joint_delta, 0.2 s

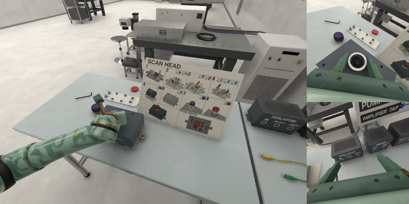R joints 77 106 -84 119 58 -46 -110, 431 -566 187, 72 -26 -65, -34 -94 0, 110. L joints 42 38 -59 126 40 -120 -63, 498 203 106, 77 22 -60, 28 -96 0, 54. Torso joints 351. Base. Camera 144 6 532, 72 5 -69, 7 -100 0

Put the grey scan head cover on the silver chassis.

L498502497499494510501490 B500500500
